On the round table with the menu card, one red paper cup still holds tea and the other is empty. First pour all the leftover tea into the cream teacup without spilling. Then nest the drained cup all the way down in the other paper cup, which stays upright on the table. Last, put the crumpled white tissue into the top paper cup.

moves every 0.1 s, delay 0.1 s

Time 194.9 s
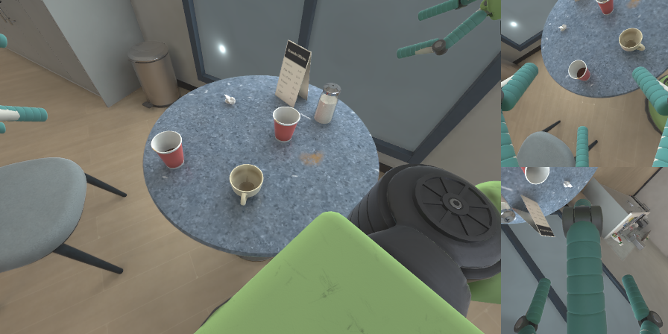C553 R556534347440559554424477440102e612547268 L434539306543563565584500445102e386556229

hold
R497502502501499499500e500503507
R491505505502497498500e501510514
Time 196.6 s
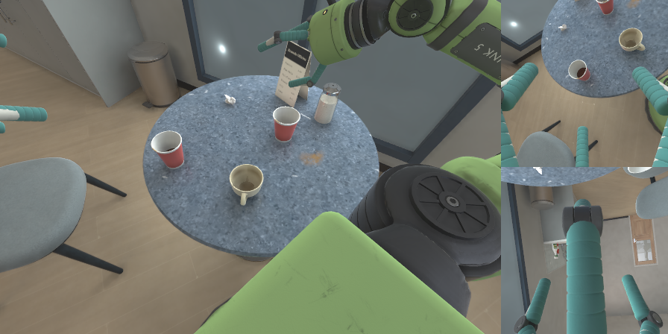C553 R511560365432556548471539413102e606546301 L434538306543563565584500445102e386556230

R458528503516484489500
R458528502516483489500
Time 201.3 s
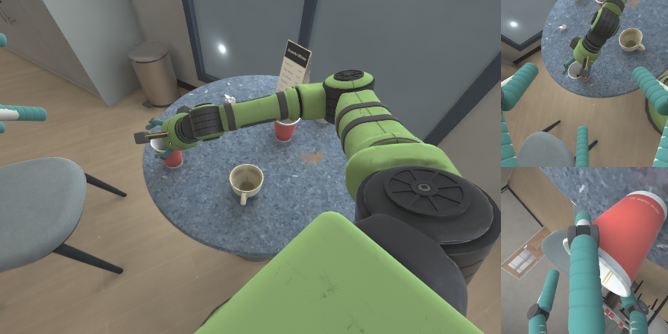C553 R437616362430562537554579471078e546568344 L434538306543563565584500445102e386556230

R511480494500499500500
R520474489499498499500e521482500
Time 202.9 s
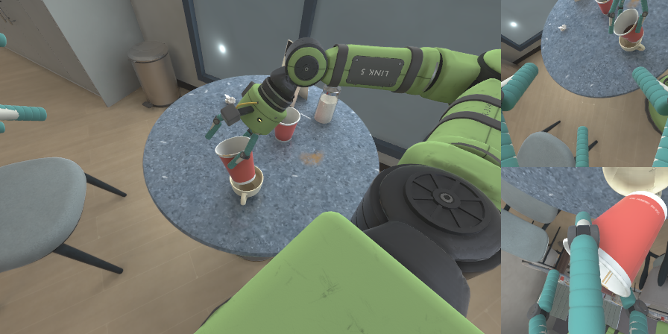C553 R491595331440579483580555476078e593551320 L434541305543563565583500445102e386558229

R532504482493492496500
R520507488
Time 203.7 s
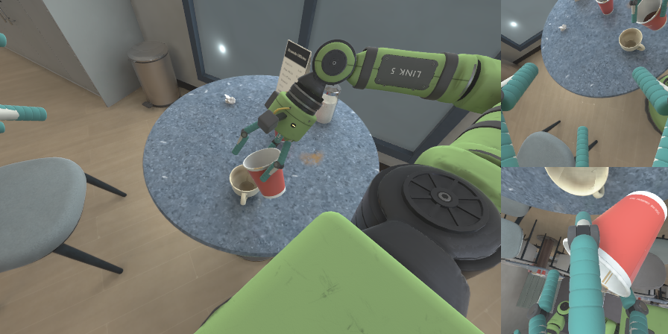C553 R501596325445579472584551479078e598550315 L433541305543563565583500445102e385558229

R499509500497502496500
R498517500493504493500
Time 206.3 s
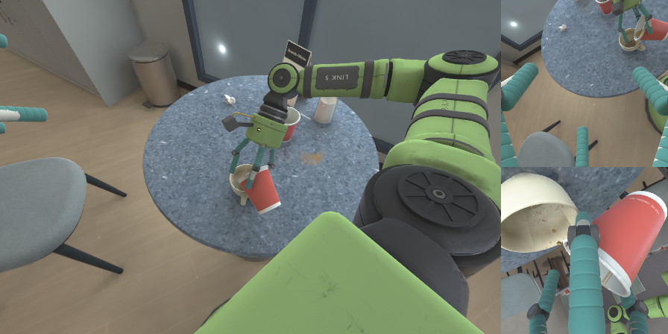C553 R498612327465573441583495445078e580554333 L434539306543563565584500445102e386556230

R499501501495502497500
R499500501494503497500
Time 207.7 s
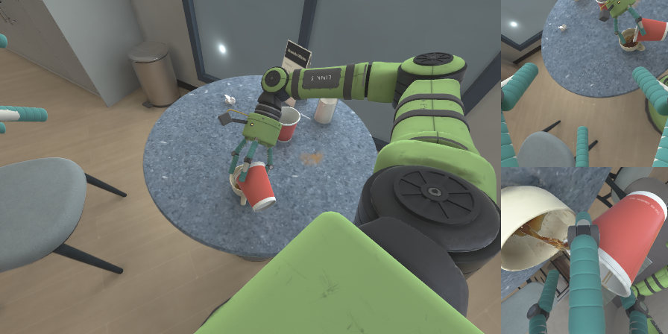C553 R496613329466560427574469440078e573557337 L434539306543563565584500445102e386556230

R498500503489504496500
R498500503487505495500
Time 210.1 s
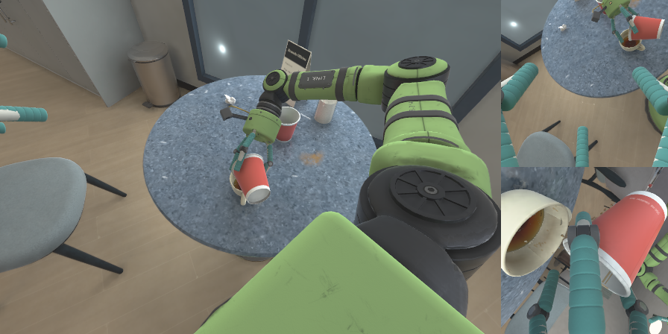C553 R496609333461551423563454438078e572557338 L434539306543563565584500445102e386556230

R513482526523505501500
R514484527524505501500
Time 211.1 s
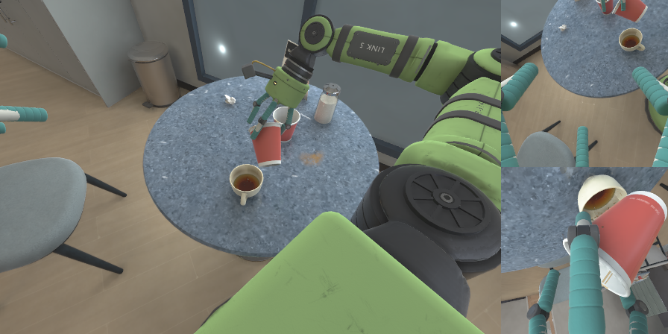C553 R506598354452584474553504415078e589550326 L434539306543563565584500445102e386556230

R514489528524506501500
R514489528524506501500
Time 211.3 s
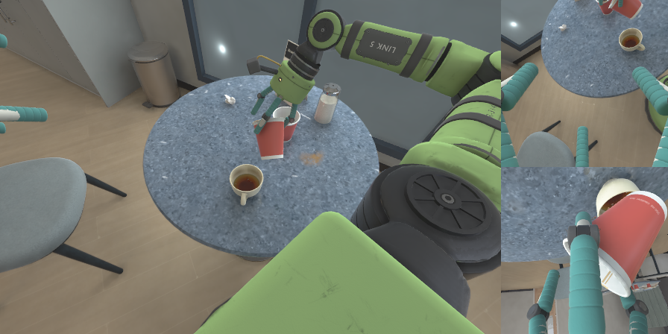C553 R509596360451587491550519415078e593549322 L434539306543563565584500445102e386556230

R514489528524506500500
R514490529524505500500e513503483 Le500500499
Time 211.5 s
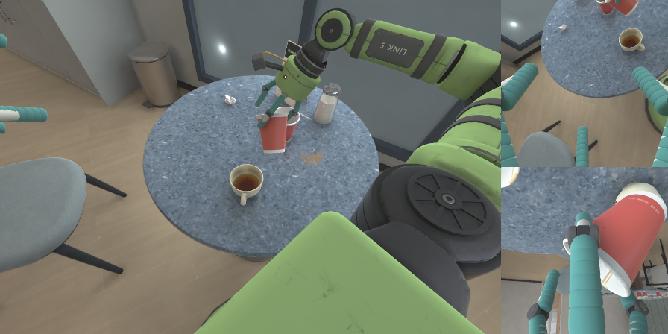C553 R511594364450587504547531417078e595549319 L434539306543563565584500445102e386556230

R514490530524505500500
R515491530524505501500
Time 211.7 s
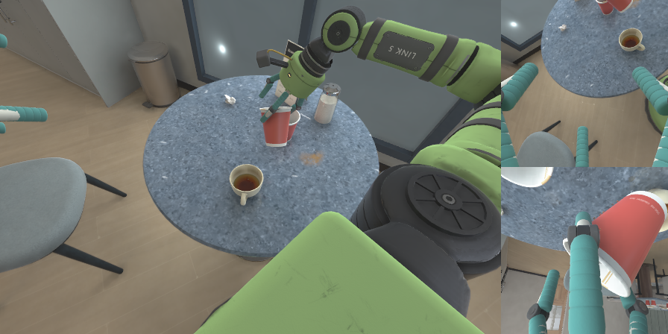C553 R512593368451586514545539420078e596549318 L434539306543563565584500445102e386556230

R515491530524506501500
R516492531525506501500
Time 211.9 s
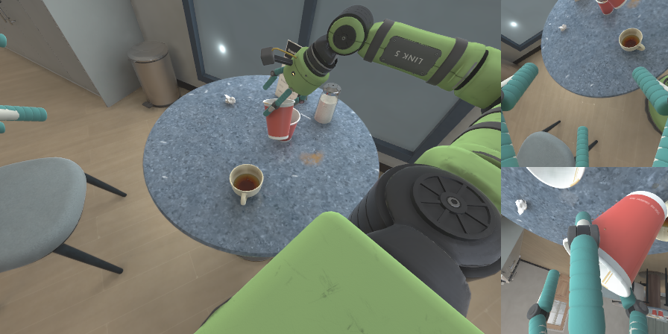C553 R515590374451582530542552426078e599549314 L434538306543563565584500445102e386556230

R516492532525506501500
R517494533524505501500
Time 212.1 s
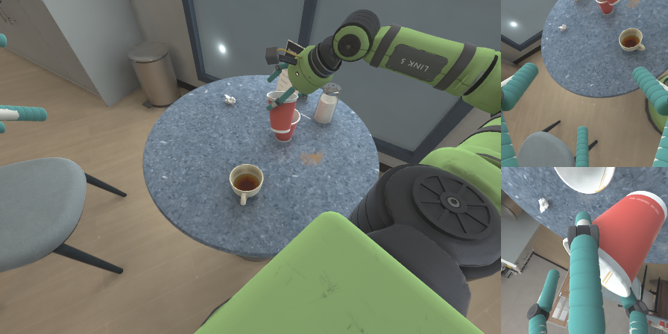C553 R517589378452578540539560431078e600549312 L434538306543563565584500445102e386556230

R517497532522505501500
R515502527517504500500
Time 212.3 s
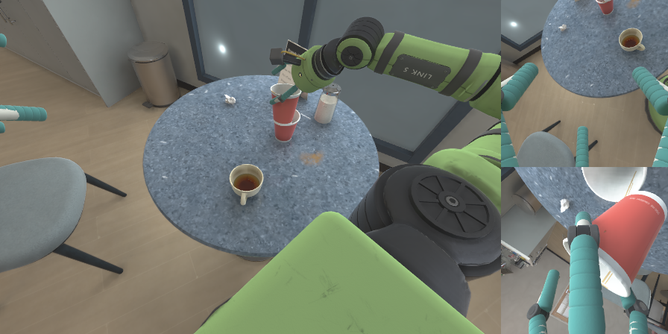C553 R521588385453569555537572441078e602549309 L434538306543563565584500445102e386556230

R511507519511502500500
R506507510
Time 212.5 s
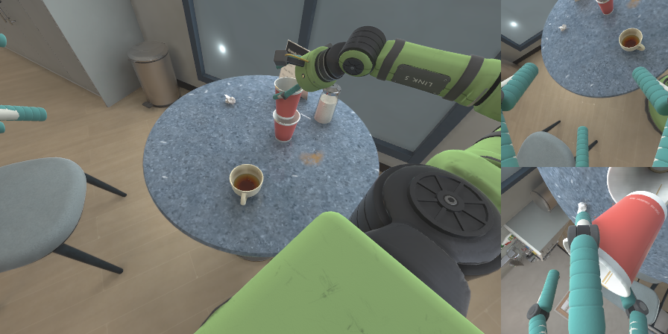C553 R523588388454565561535576446078e602549309 L434538306543563565584500445102e386556230

hold
hold
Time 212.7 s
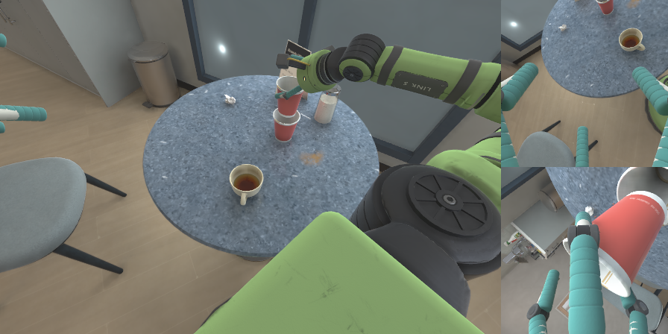C553 R524590391454562564535579449078e603549308 L434538306543563565584500445102e386556229

hold
R500505500
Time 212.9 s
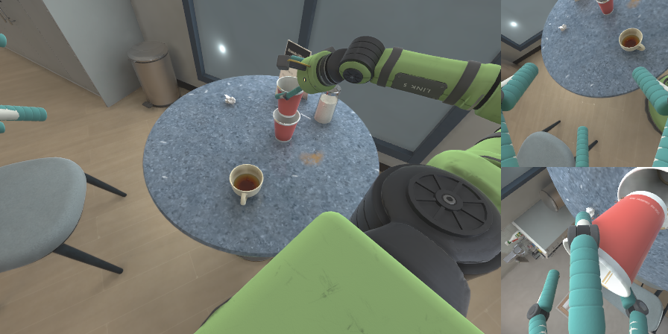C553 R524590391454562564535579449078e603549308 L434538306543563565584500445102e386556229

R500512500501500500500
R500522500
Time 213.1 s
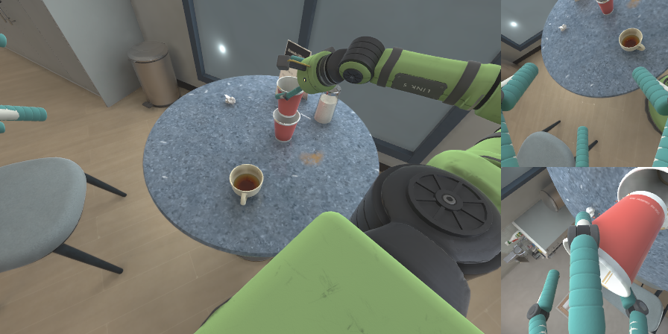C553 R524590391454562564535579449078e603549308 L434538306543563565584500445102e386556230

R500529500502500500500
R500532499e498506503 Le500501500
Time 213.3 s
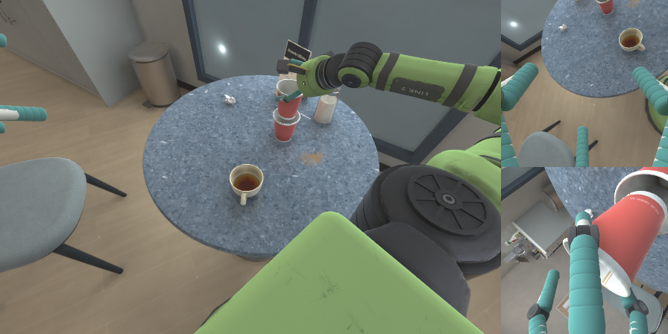C553 R524594391454561565535579450078e602549309 L434538306543563565584500445102e386556230

R500530499
R500525499
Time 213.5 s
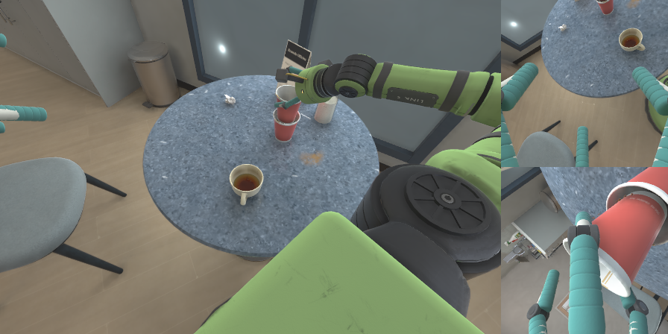C553 R524600391454561565535580451078e602551309 L434539306543563565584500445102e386556230

R500520499
R500515500
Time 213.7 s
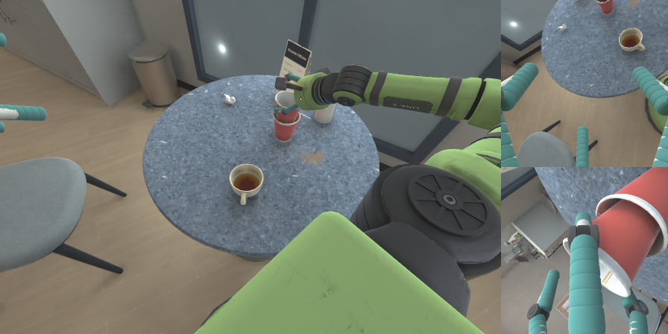C553 R524606390454560565535580451078e601553309 L433540305543563565583500445102e385558229

R500511500
R500507500
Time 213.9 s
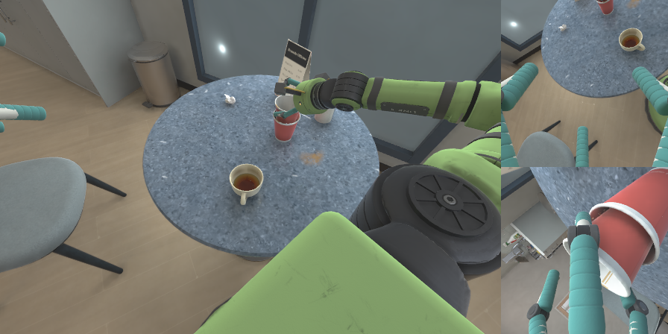C553 R524608390454560565535580451078e601553309 L433540305543563565583500445102e385558229

R500504500
hold
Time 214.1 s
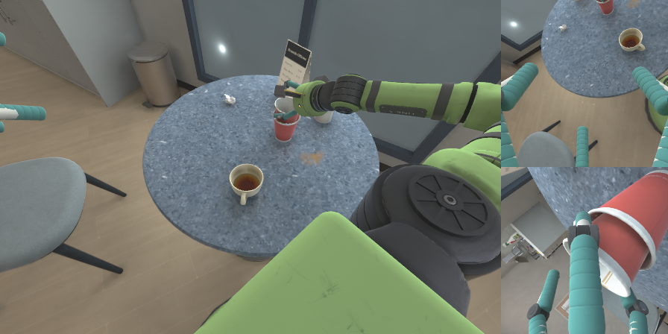C553 R524609390454560565535580451078e601553310 L433540305543563565583500445102e385558229

hold
hold
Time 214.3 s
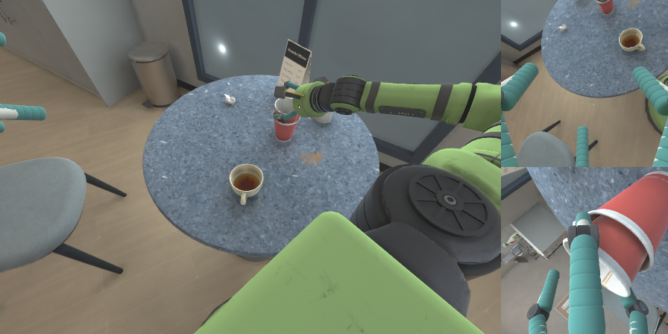C553 R524610390454560565535580451078e601554310 L433540305543563565583500445102e385558229

R500500500500500500524
hold
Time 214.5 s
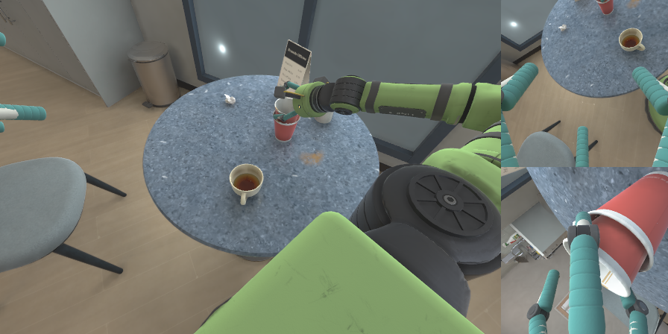C553 R524610390454560565535580451078e601554310 L433540305543563565583500445102e385558229

hold
hold
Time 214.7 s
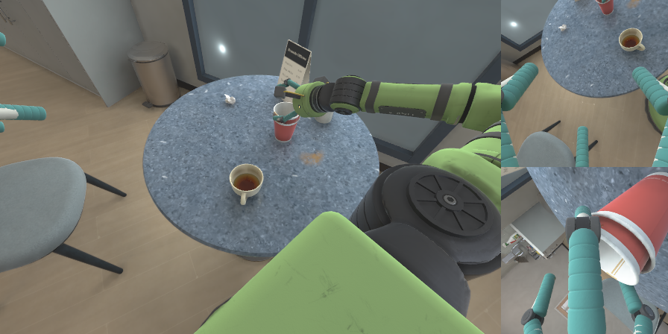C553 R524610390454560565535580451102e601554310 L433540305543563565583500445102e385558229

hold
hold
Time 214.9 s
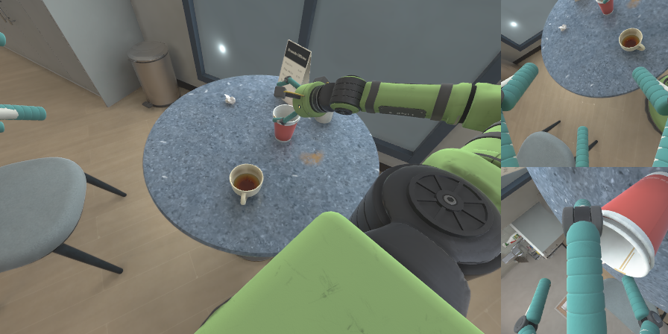C553 R524610390454560565535580451102e601554310 L433540305543563565583500445102e385558229

hold
hold
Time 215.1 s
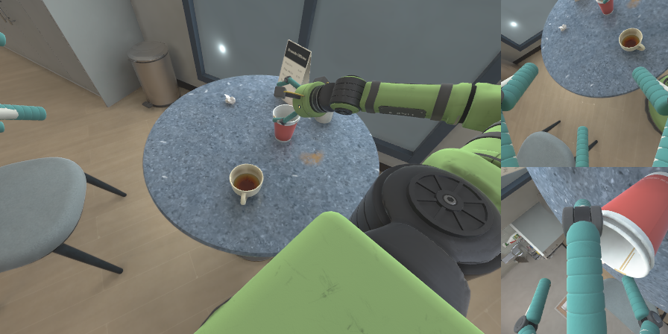C553 R524610390454560565535580451102e601554310 L433540305543563565583500445102e385558229

hold
hold
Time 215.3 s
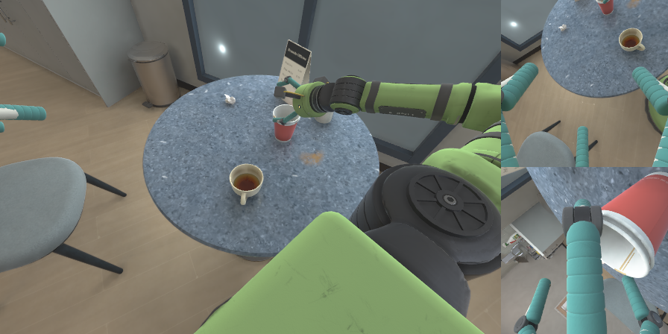C553 R524610390454560565535580451102e601554310 L433540305543563565583500445102e385558229

hold
hold
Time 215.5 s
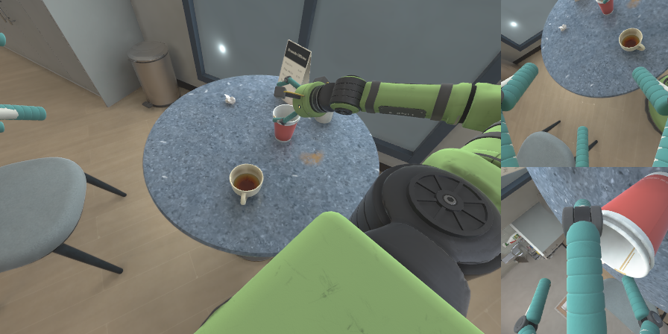C553 R524610390454560565535580451102e601554310 L433540305543563565583500445102e385558229

hold
hold
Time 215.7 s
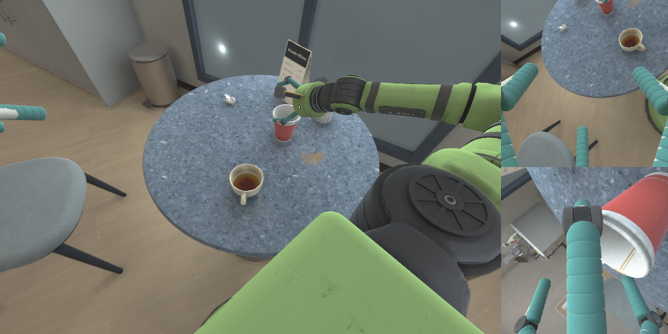C553 R524610390454560565535580451102e601554310 L433540305543563565583500445102e385558229

hold
hold
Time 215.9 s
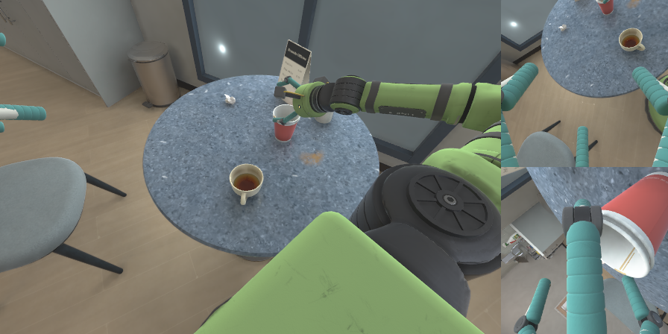C553 R524610390454560565535580451102e601554310 L433540305543563565583500445102e385558229

hold
hold
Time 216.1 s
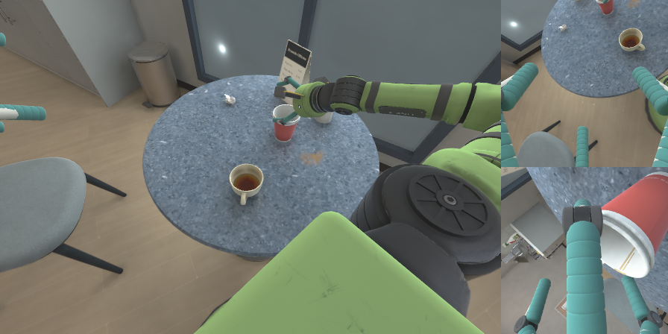C553 R524610390454560565535580451102e601554310 L433540305543563565583500445102e385558229

R500494499500501499500
R497487501499502499500
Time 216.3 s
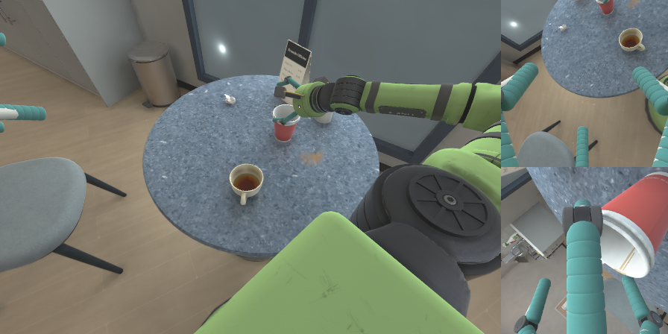C553 R524610390454560565535580451102e601554310 L433540305543563565583500445102e385558229

R484482510498504499500
R469483522497506499500
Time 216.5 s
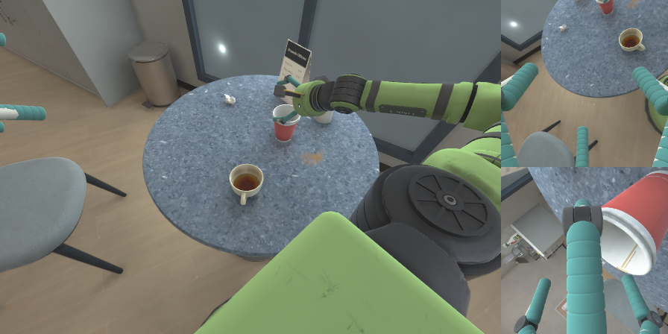C553 R524608390455561566535579450102e601553309 L433540305543563565583500445102e385558229

R454490534496507498500
R447498542495508498500
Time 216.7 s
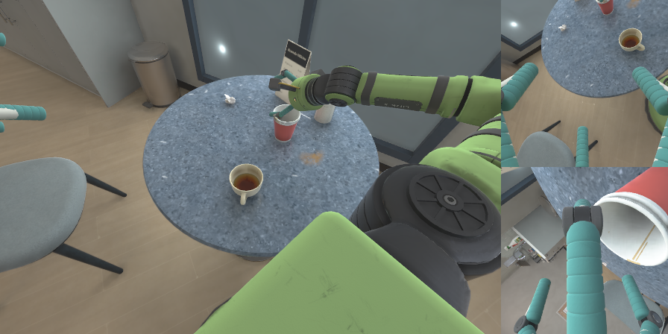C553 R518604394458562566533578447102e595553318 L433540305543563565583500445102e385558229

R445506545495509497500e440499558
R445512545494510497500e434497553
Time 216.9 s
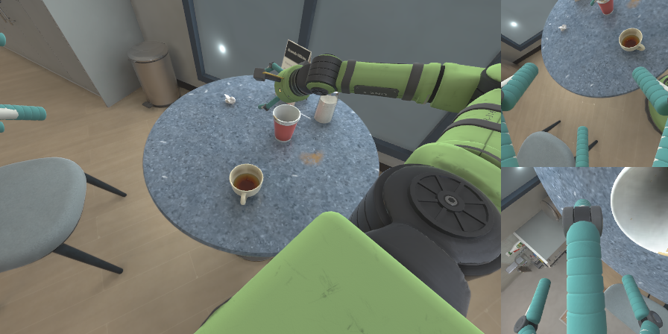C553 R512604399461564566533577445102e591553323 L433540305543563565583500445102e385558229

R446516545495510497500e428498547
R448521545495510497500
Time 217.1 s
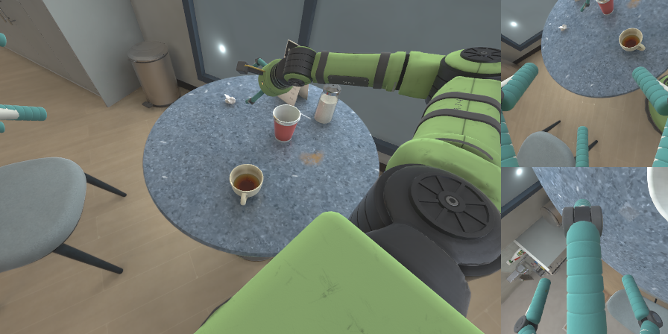C553 R501607408467568565530573439102e574553336 L434541305543563565583500445102e385558229

R452526543496509498500
R457529539496508498500
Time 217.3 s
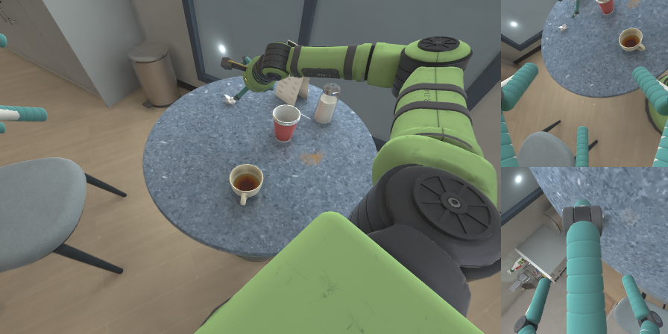C553 R492608417471570565528571435102e562552343 L434539306543563565584500445102e386556230

R469528530497506499500
R481523520498504499500
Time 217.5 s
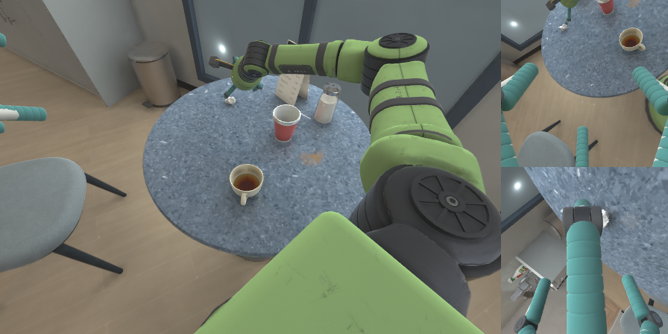C553 R487614421474572565526569433102e556555344 L433541305543563565584500445102e386558229

R492515511
hold
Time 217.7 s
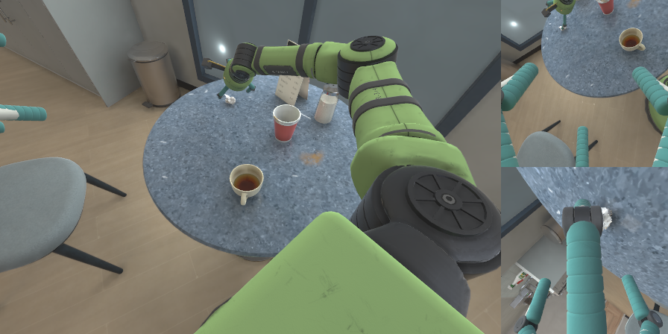C553 R485613423476573564525568431102e551552345 L437536304542563566584500446102e390553227

hold
hold
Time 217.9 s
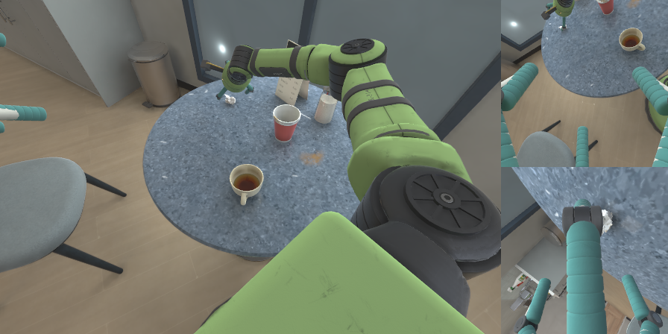C553 R482620426477573564525568431102e546558345 L434541305543563565583500445102e386558229

hold
R500500500
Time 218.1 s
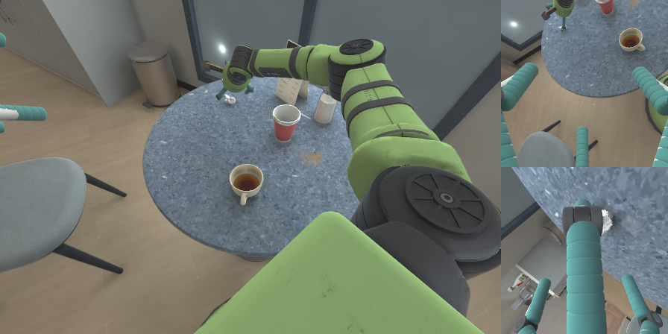C553 R482620426477573564525568431102e545558346 L433541305543563565583500445102e385558229

R500501501500501500460
R500505503
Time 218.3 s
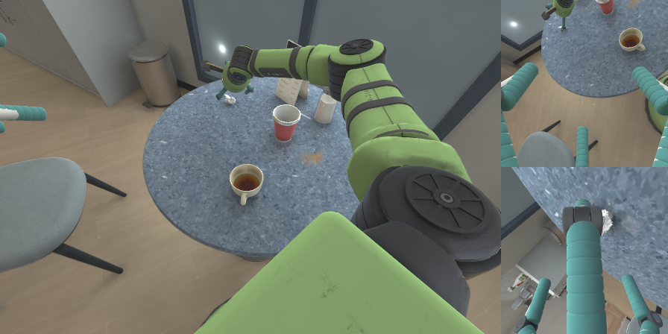C553 R482620426477573564525568431102e546558346 L433541305543563565583500445102e385558229

R498511506
R497520510
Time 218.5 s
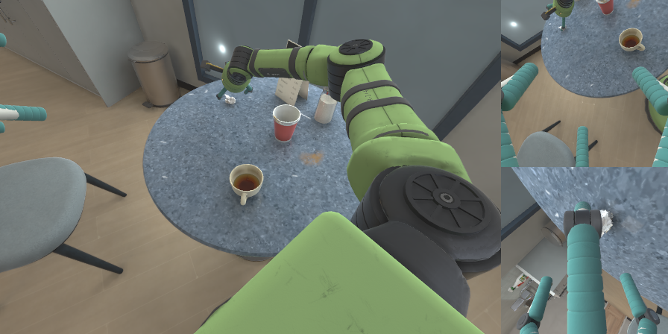C553 R482620427478573564524568431078e544558346 L433541305543563565583500445102e385558229

R496526512
R496527513
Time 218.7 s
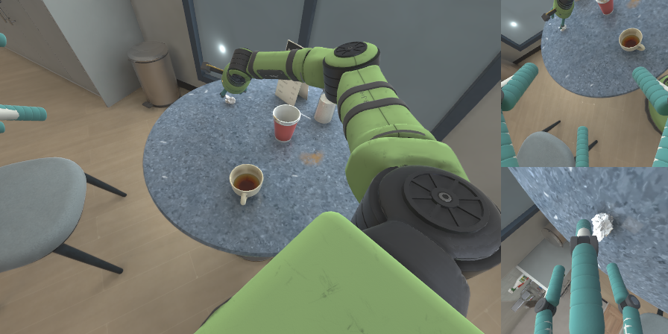C553 R481623428478573564524568431062e543559346 L433541305543563565583500445102e385558229

R497524512
R498518509
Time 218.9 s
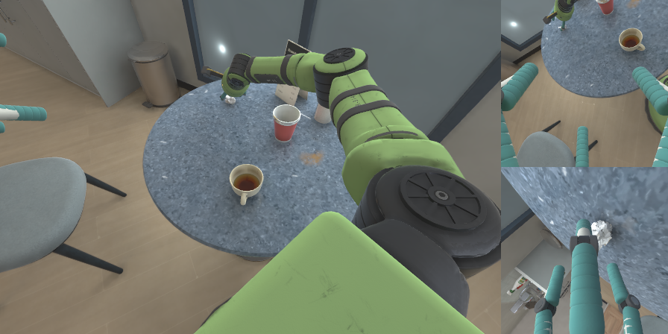C553 R481628430478573564524568431062e537563345 L433541305543563565583500445102e385558229

R498513507
R499508504
